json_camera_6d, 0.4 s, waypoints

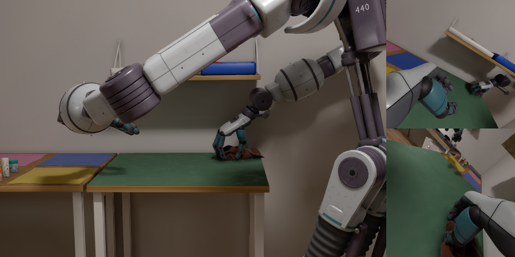R 147 106 2216, -2 96 28, -99 2 -13, 33, tips 21 31 153, 29 83 154, 6 85 154. L -206 1 1897, 84 41 35, 31 17 -94, 34, tips 21 -31 153, 30 -85 155, 6 -85 154. Base. Camera 1202, -1 -99 -14
{"right": {"position": [0.147, 0.106, 2.216], "rotation": [0.128, 0.278, -0.952, -0.992, 0.018, -0.128], "gripper": 0.033, "thumb": [0.021, 0.031, 0.153], "index": [0.029, 0.083, 0.154], "middle": [0.006, 0.085, 0.154]}, "left": {"position": [-0.206, 0.001, 1.897], "rotation": [0.442, -0.897, -0.019, 0.307, 0.171, -0.936], "gripper": 0.034, "thumb": [0.021, -0.031, 0.153], "index": [0.030, -0.085, 0.155], "middle": [0.006, -0.085, 0.154]}, "base": [0.000, 0.000, 0.000]}

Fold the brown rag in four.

{"right": {"position": [0.147, 0.108, 2.216], "rotation": [0.119, 0.281, -0.952, -0.993, 0.011, -0.121], "gripper": 0.019, "thumb": [0.021, 0.038, 0.153], "index": [0.030, 0.075, 0.155], "middle": [0.006, 0.078, 0.154]}, "left": {"position": [-0.206, 0.001, 1.897], "rotation": [0.442, -0.897, -0.019, 0.307, 0.171, -0.936], "gripper": 0.034, "thumb": [0.022, -0.032, 0.153], "index": [0.030, -0.084, 0.155], "middle": [0.006, -0.085, 0.154]}, "base": [0.000, 0.000, 0.001]}
